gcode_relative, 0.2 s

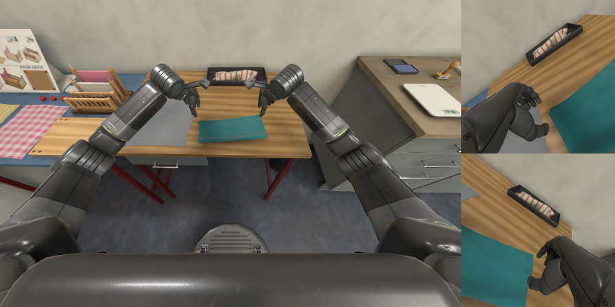R 603 -128 908, 0 9 -100, 100 -1 0, 28, tips 15 17 124, 15 76 125, 6 44 74, -10 40 66, -21 39 59. L 604 148 908, 0 -9 -100, -100 0 0, 44, tips 15 -17 124, 21 -76 125, 4 -76 125, -12 -77 122, -28 -79 109. Base. Head 0 54. Camera 90 0 1358, 54 0 -84, 0 -100 0

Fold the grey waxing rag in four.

T1 G91 G1 X-0.4 Y-2.1 Z-0.1
T2 G91 G1 X-0.3 Y-1.9 Z0.5 A0.0 B0.0 C0.0 S44.3
M100 (base) 0.4 5.2 0.0
